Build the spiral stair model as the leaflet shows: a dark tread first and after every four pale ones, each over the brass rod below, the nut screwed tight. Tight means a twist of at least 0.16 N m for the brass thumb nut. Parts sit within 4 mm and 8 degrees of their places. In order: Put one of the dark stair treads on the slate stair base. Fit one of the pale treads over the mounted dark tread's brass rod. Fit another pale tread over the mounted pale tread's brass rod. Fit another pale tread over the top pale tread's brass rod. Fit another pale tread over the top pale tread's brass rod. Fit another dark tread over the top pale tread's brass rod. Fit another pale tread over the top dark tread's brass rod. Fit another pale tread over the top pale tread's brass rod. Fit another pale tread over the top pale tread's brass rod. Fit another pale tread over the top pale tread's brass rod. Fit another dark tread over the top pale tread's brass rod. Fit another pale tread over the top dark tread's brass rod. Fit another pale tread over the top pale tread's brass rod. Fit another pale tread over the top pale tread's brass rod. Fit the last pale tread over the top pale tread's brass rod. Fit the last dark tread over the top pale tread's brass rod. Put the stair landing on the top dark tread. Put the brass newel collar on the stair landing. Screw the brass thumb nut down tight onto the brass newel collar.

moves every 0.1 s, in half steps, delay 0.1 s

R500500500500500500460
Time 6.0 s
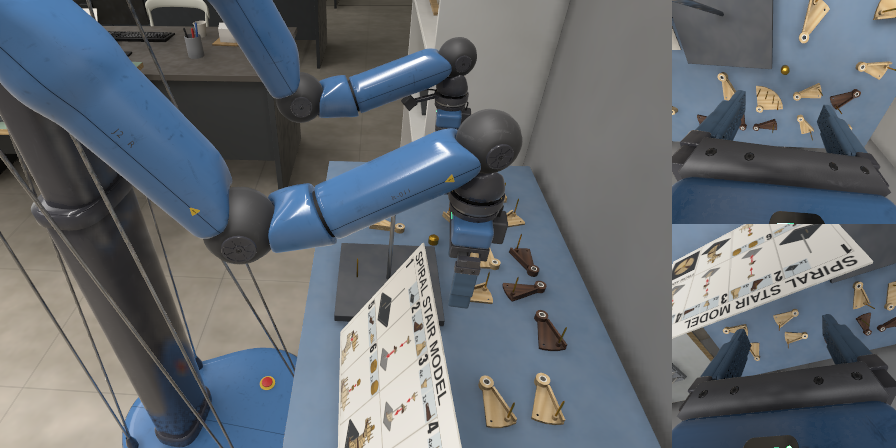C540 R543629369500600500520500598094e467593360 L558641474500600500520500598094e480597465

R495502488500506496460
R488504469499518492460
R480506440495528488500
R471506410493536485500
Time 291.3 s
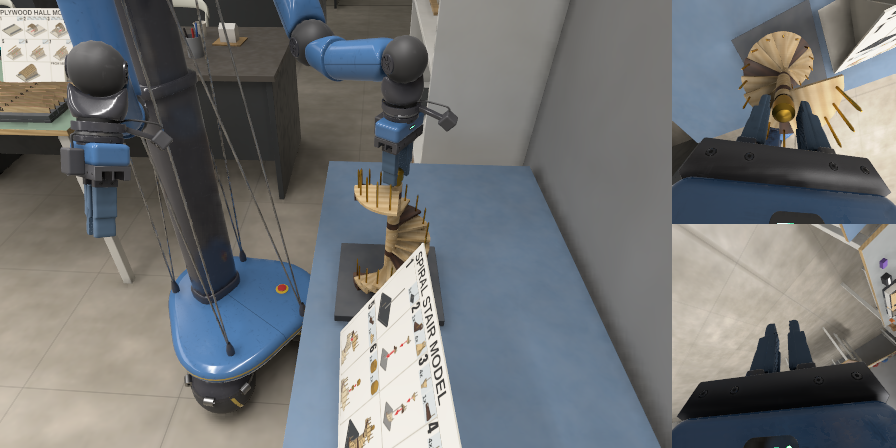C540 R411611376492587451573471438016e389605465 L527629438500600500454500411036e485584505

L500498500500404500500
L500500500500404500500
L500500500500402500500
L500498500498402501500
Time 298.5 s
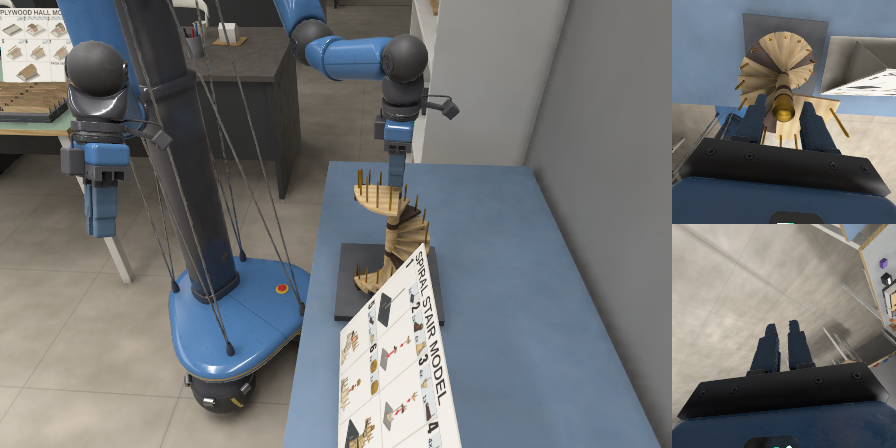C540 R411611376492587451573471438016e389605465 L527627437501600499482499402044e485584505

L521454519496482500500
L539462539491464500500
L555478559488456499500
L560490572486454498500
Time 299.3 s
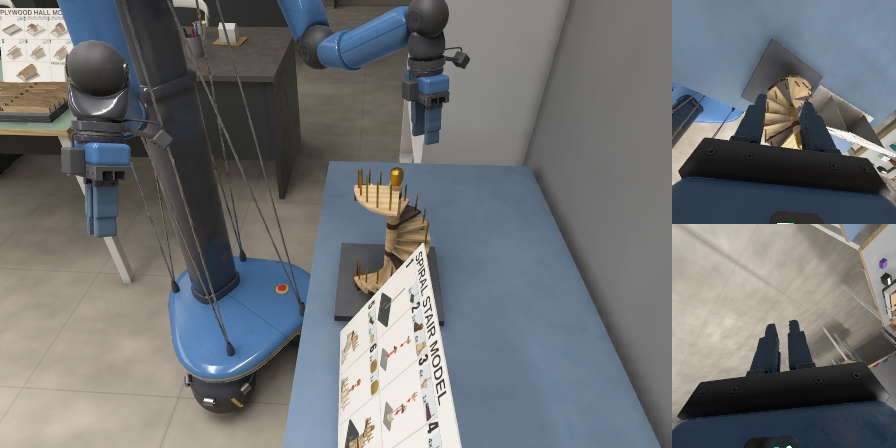C540 R411611376492587451573471438016e389605465 L545620464509599486541483410044e487593523

L495522588496446500500
L480526583497448499500
L476522563497460499500
L476516539499474498500
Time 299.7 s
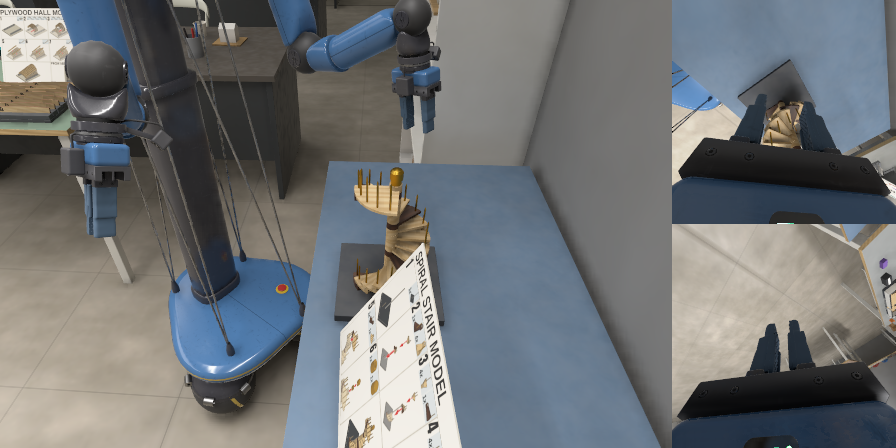C540 R410610376492587451573471438016e389605465 L541625482515598486573480434044e477600536

L486508517499486498500
L495502504500496500500
hold
hold
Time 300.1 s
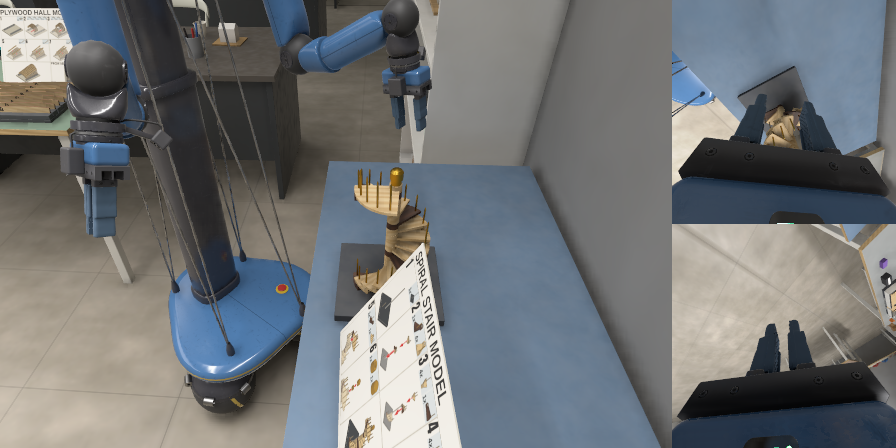C540 R410611376492587451573471438016e389605465 L540626484516598487575479437044e475601538

hold
L498500501
hold
L498502501
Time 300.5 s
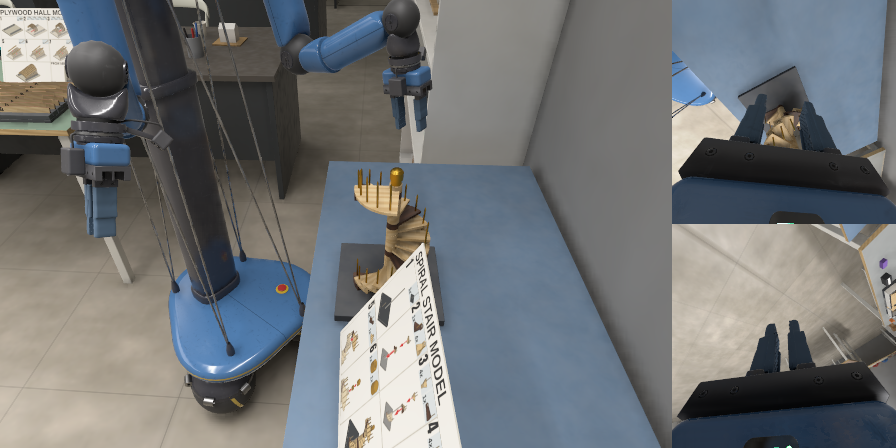C540 R411611376492587451573471438016e389605465 L540626484516598487575480437044e475601538

hold
hold
hold
hold
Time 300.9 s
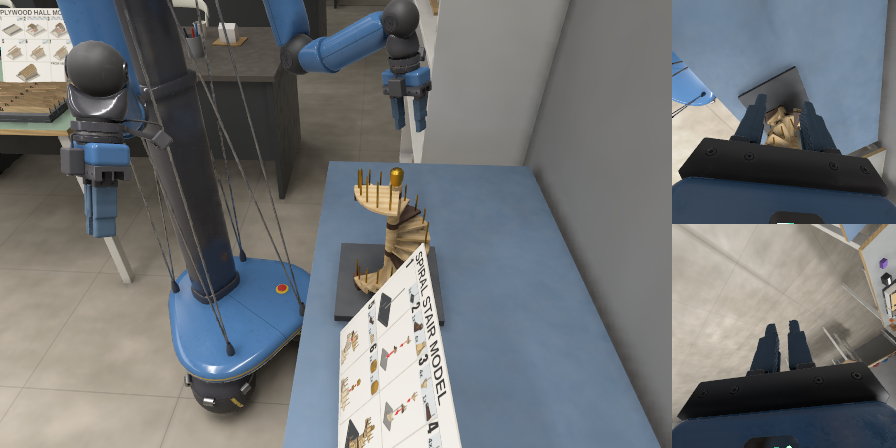C540 R411611376492587451573471438016e389605465 L540626484516598487575480437044e475602538

hold
hold
hold
hold
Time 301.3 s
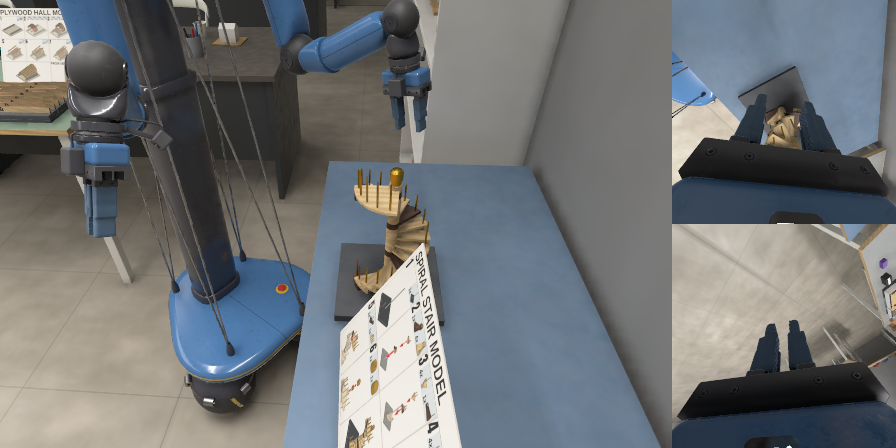C540 R411611376492587451573471438016e389605465 L540626484516598487575480437044e475602538

hold
hold
hold
hold
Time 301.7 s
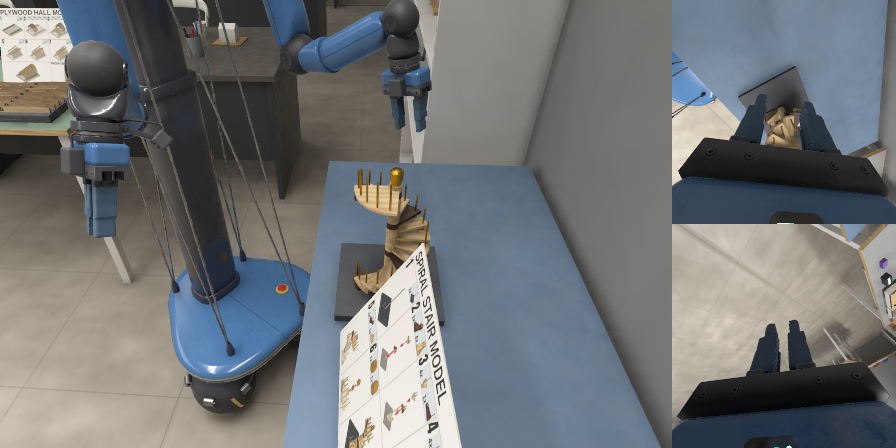C540 R411611376492587451573471438016e389605465 L540626484516598487575480437044e475602538

done
